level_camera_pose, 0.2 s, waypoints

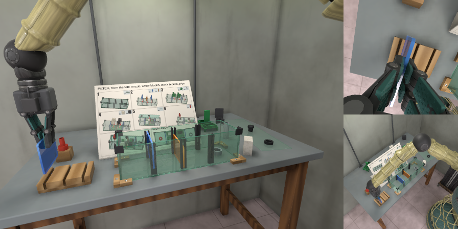R -371 199 488, 0 100 0, 96 0 27, 5. Base. Camera 341, -1 27 96, 100 3 0
R407550372500600500596500527005 B500500500

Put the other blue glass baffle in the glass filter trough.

R417542374500600501596500527000
